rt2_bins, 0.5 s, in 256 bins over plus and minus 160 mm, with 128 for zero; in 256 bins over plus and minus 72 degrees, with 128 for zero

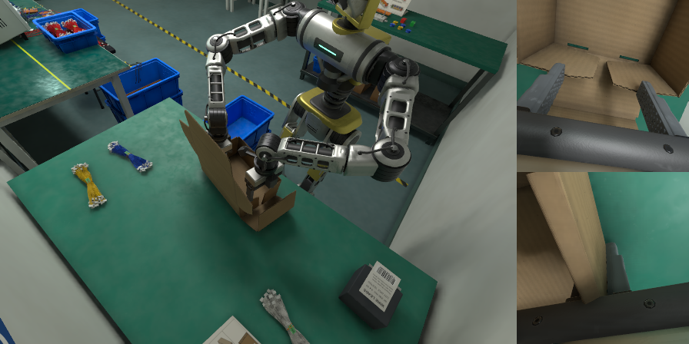R 469 -99 19, 0 0 -100, -1 -100 0, 9. L 471 155 104, 0 0 -100, -100 0 0, 82. Base. Camera 806 458 787, -44 -43 -79, -78 62 9

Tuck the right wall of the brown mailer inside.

0 128 128 147 128 127 128 199 128 128 128 128 128 128 63 128 128 128
